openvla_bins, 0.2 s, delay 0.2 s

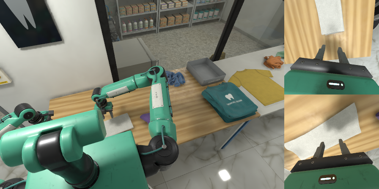R -239 155 1035, 12 73 67, 99 -14 -3, 50. L -532 205 899, 22 57 79, 1 81 -59, 43. Base. Camera 990, -2 -67 -74

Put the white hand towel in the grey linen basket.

117 138 124 133 110 118 124 129 127 122 121 112 117 107 128 128 128
